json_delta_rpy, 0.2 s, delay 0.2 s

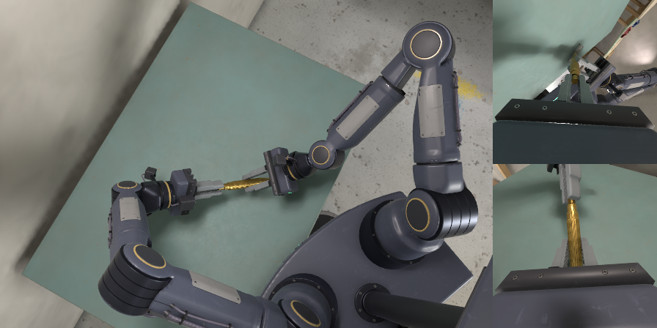R 381 53 67, 34 76 -56, 91 -41 0, 22. L 414 128 104, -37 -81 -45, 32 -57 76, 12. Base. Camera 216 189 1212, 18 -14 -97, -61 -79 0

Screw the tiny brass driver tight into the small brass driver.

{"right": {"position": {"x": 0.0, "y": 0.3, "z": 0.0}, "grip": 0.00}, "left": {"position": {"x": -0.6, "y": 0.3, "z": 0.5}, "rotation": {"roll": -7.2, "pitch": -19.9, "yaw": -9.3}, "grip": 0.00}}
